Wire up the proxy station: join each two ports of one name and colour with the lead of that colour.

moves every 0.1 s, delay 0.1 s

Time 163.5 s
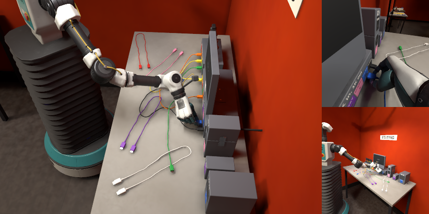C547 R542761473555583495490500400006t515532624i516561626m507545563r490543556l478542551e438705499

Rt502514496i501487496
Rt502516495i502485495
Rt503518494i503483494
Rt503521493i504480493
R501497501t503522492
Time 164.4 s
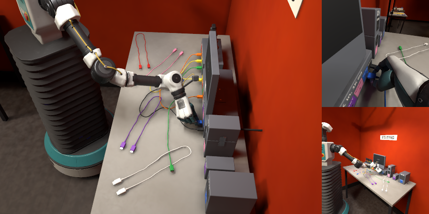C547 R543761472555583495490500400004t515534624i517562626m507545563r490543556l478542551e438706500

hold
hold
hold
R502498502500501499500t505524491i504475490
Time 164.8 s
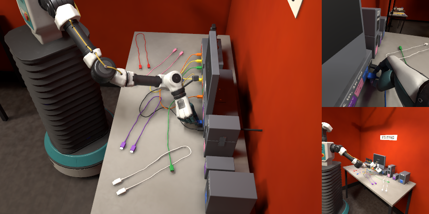C547 R543761473555583495490500400005t515533624i516561626m507545563r490543556l478542551e438706500

R503497502501502498500t506531486i505469485
R505497503502502498500t506532486i506468485
R506497504502503498500
R507497504502503498500
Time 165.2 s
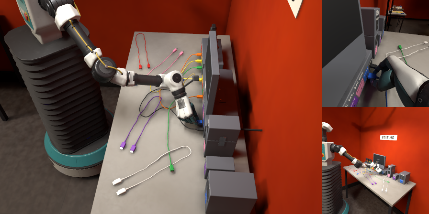C547 R543761473556582494487502401004t514534624i516561626m507545562r490543556l478542551e439706501

R508497504503503497500
R510497504503503497500i506467484
R510497505503503497500
R509497505
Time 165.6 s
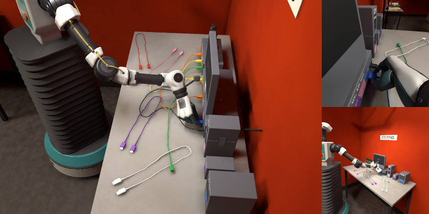C547 R545760473558581494482506402004t511535623i516562626m507545562r490543556l478542551e441707504

Rt512531486
hold
hold
hold
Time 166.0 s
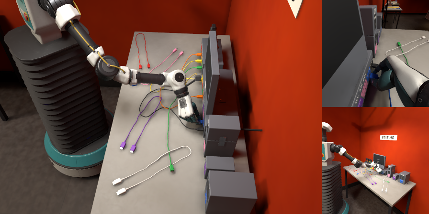C547 R546760474559581494481507402004t515534624i516562626m507545562r490543556l478542551e442707505

hold
hold
R504498502
R504498501501500498500
R505498501
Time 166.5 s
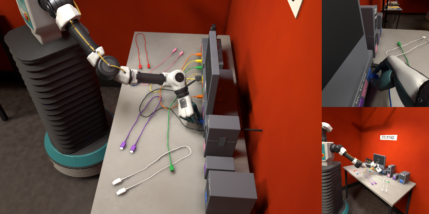C547 R546760474559581494481507402004t516534624i515561626m507545562r490543556l478542551e442707506

hold
hold
R501498501499497500500t505524490i504475490
R498498501498494501500t502509498i502491498
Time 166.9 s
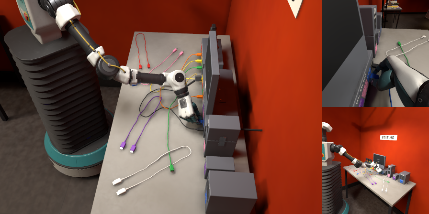C547 R546760473559580494480507402004t516534624i516562626m507545562r490543556l478542551e443707506

R499498502497492502500t499499500i497501500
R500497504496492502500t499496500i493503499
R498498504496493503500t500495499i498504499
R494498503497494502500t500489500i498508499m500499505r500500503l501498502
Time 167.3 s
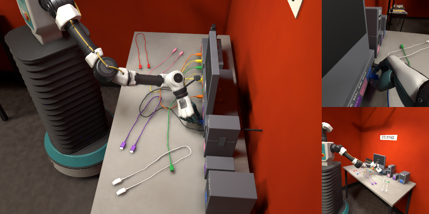C547 R545761474557582496490502401008t516531624i516565626m507545562r490543556l478542551e440707502

R491498503498496501500t500492500i498508499m499499506r500499504l500499502
R489499503i499504499m499500506r500498507l500498505
R490499503t499499500i500499500m500500506r500499504l500499504
R490500502m500500502r500501503
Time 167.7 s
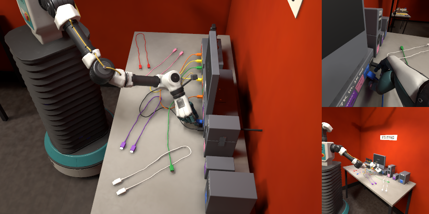C547 R542761475556583496495499400020t516523624i515572625m506544569r490541562l478540555e437706498

R492500498m500500502r500500502l500500502
R494499495m500500502
R497498496r500500502l501500502
Rm500500502r500500502
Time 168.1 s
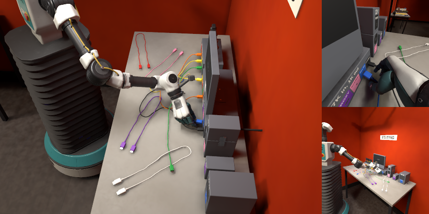C547 R539761474556583496494500400019t515523624i515571626m506544572r490541564l478539558e435704495

Rm500500502r500499501
Rr500499501l500500501
hold
Rt500511500i501488500
hold
Rt500511500
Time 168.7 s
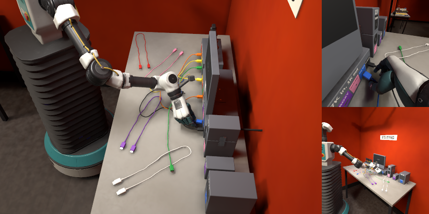C547 R539761473556583497494500400016t515525624i515568626m507544574r490540566l479539559e435703495

Rt500499500i500498499
Rt501504498i501493497m500500499r500500499l500500499
Rt502513495i502484494m500500497r500500497l500500497
Rt503526490i504475489l501500497
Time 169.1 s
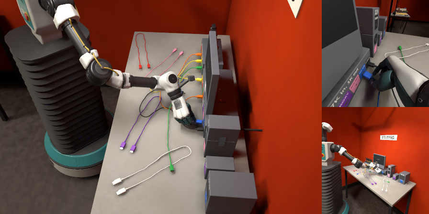C547 R539761473556583497494500400003t515532624i516557624m507544574r490540566l479539559e435703495

Rt502520493i503482492m500500497r500500497
Rt502515494i503484493m500500497r500500497l501501498
R501497502500499500500t502518493i503480491m500500497l500500498
Rt501520491i502476488m500500497r500500497l500500498
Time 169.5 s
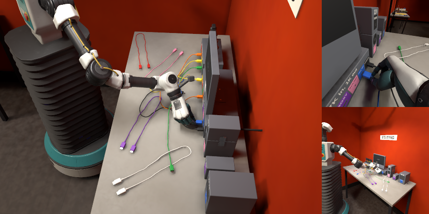C547 R539762473556583496494499400000t517538622i519554625m507544570r491540562l479540556e435703494

R502498502501501499500t502521491i504475487m500500497r500500497l500500498
R503498502502502499500m500500497l500501498
R505498502502503498500i505477488m500500497r499501497l500501498
R506496502502502498500t502518492i505478489m500500497l500501498
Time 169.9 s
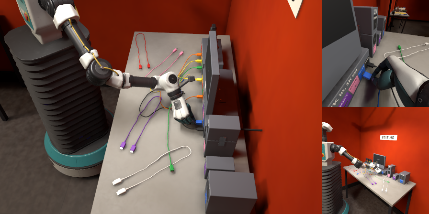C547 R539762473556583496492501400000t516541622i517552624m507544566r491540559l479540553e435704495

R506495503502502498500t502516494i504479491
R506494503502501498500t502513495i504482492m500501498r500501499l500501499
R506494504501501498500t502509496i503485493
R507494504501502497500t501505498i502489495r500502499
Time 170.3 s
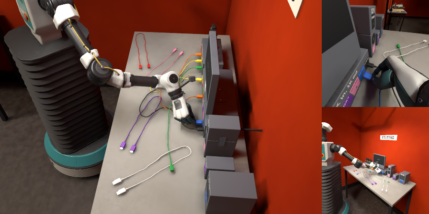C547 R540761473557582496488504401000t515542622i516552625m507544563r490541557l478541551e436704496

R509496504502503497500t501501500i502492497
R511497504503502497500t501500501i501494498
R512497504502501497500t501499500
R512497504501501497500t501499500i501494498
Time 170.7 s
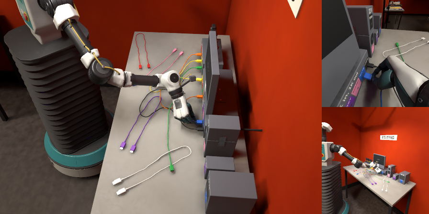C547 R540761473558581496484506401000t514542622i516553625m507545563r490543556l478542551e437705497

R512498504501500498500t502498501i501495499m500500501r500500501l500499501
R509499504t501501500i501493497
Rt502504499i502488495
Rt503502499i502490496l501500500
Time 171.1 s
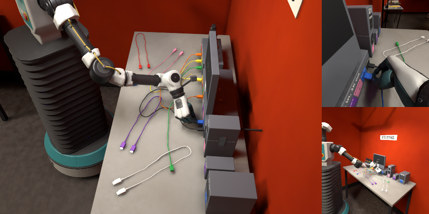C547 R541760473559581496483507402000t513542622i516554625m507545563r490543557l478541552e438705499

R507498504t503501500i502491497r500500499l500501500
R504497503t502496501i501497498m500500502r500499501l501500501
R501497503t502488503i500507500m500499507r500498505l501497503
R500497503t502483503i499514500m500497507r500498508l500498504
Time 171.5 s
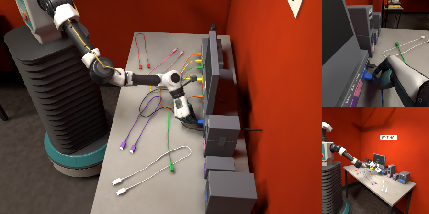C547 R541760473559580496483508402000t514542621i516554625m507545564r490542557l478542552e438705498

R499498502t502483503i499515501m499499507l500499506
R498497501i499513501m500499503r500500504
R495495501t500496500i499508500m500500502r500500502l501500503
R488489506i500501500m500501501
